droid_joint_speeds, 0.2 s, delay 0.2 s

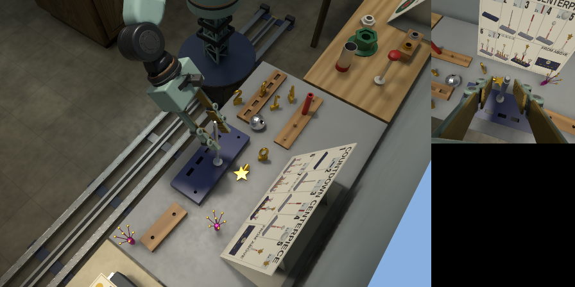R joints 62 52 75 43 51 80, 653 -800 223, 55 10 -83, 19 -98 0, 52. Torso joints 156. Base. Camera 980 -1179 1077, -32 36 -87, 79 61 -4

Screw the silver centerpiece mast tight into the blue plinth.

[0.20, 0.37, 0.17, 1.03, 0.38, -1.11, 0.70, 0.000, 0.000, 0.000, 0.00]
